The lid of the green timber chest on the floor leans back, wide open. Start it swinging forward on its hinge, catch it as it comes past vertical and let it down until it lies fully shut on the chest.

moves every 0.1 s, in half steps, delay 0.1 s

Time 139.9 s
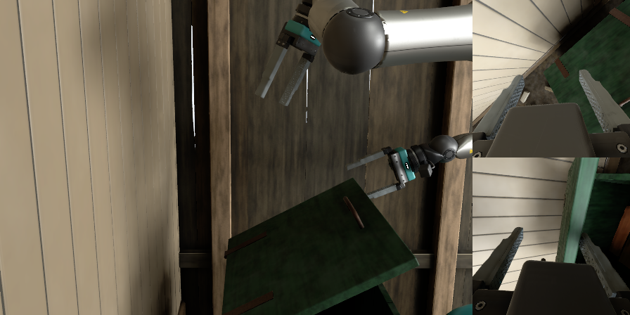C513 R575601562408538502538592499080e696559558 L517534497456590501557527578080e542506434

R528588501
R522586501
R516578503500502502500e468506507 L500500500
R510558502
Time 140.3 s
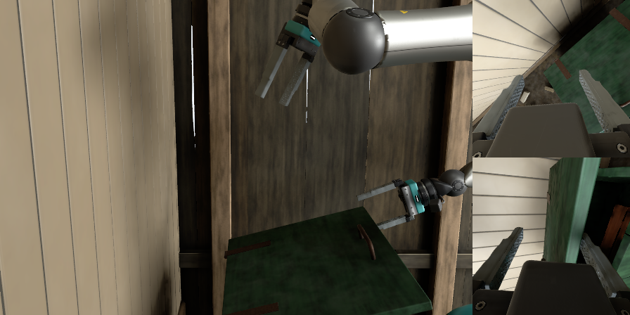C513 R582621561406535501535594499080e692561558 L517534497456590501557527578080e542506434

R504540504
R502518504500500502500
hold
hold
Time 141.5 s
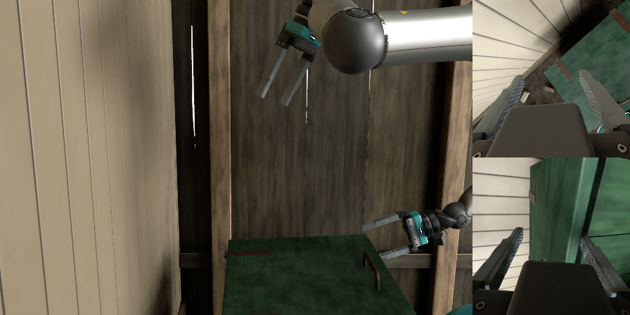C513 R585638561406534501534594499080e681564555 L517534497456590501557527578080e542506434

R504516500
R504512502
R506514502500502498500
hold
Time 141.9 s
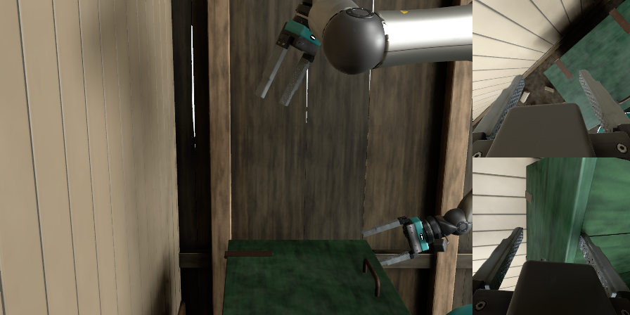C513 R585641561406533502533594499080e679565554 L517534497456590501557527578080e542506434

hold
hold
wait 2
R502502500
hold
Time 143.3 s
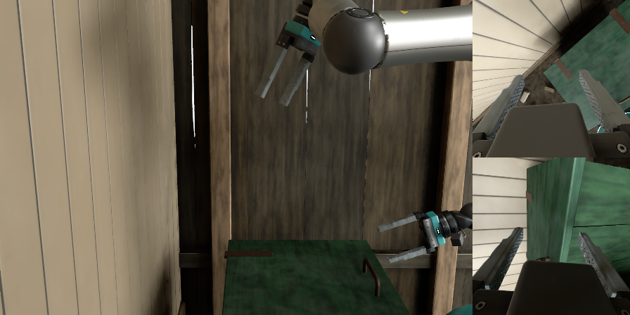C513 R598633561406535503535594499080e696559558 L517534497456590501557527578080e542506434

R520412497500498502500
R508422496
R502442498
R500464498
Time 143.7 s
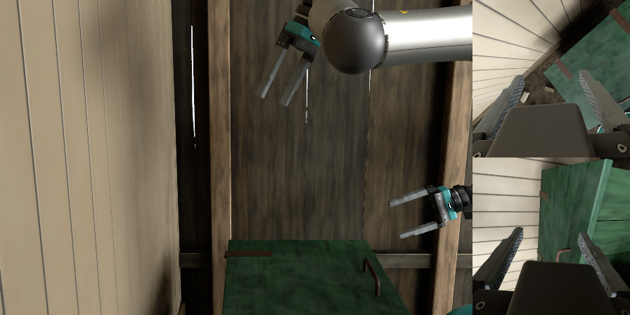C513 R601617561406534502534594499080e708552560 L517534497456590501557527578080e542506434

R500484498
hold
hold
hold
hold
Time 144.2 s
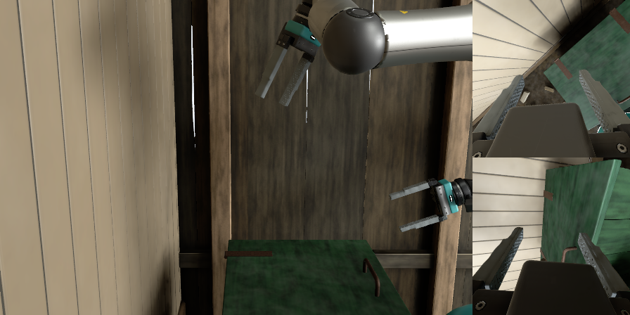C513 R601615560406534502534594499080e709551560 L517534497456590501557527578080e542506434

hold
R498500500
hold
hold
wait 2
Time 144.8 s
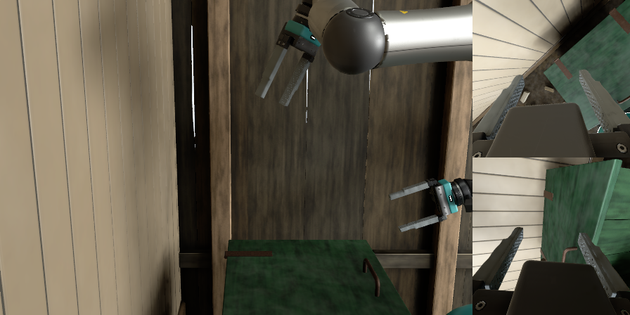C513 R601615560406534502534594499080e709551560 L517534497456590501557527578080e542506434

hold
hold
hold
hold
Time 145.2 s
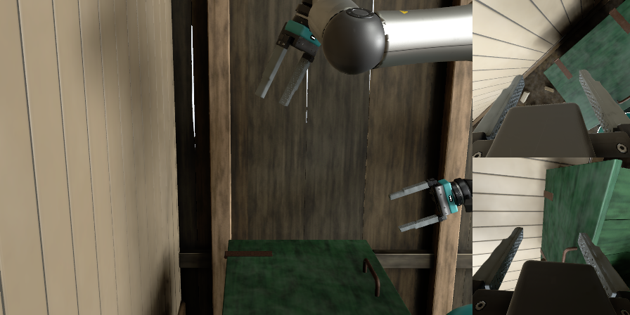C513 R601615560406534502534594499080e709551560 L517534497456590501557527578080e542506434

hold
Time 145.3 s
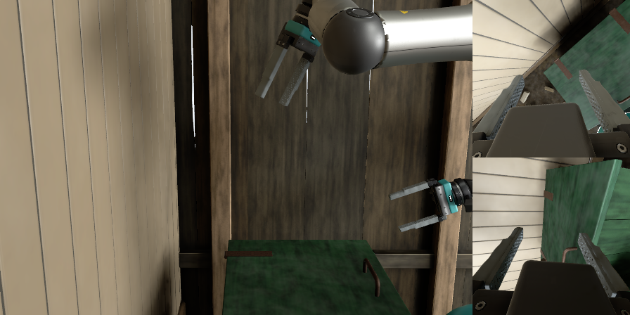C513 R601615560406534502534594499080e709551560 L517534497456590501557527578080e542506434

hold
hold
hold
hold
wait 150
done
